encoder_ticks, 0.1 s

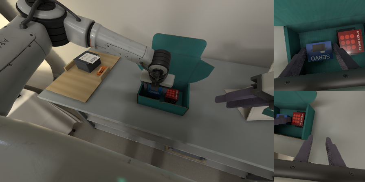R joints 105 73 -96 127 -86 69 56, 429 -226 161, 31 30 -90, 2 -95 -31, 39. L joints 99 16 -112 99 -105 68 88, 505 31 44, 34 -1 -94, -2 -100 0, 79. Torso joints 342. Base. Head 17 52. Camera 142 22 484, 59 18 -79, 29 -96 0
3240,2880,951,3491,1065,2828,2688,39,3177,2228,776,3178,849,2817,3044,79,342,0,0,2048,2242,2640

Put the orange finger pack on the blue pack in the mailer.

3240,2881,951,3491,1065,2828,2688,39,3191,2234,787,3185,864,2827,3037,84,343,0,0,2048,2241,2640
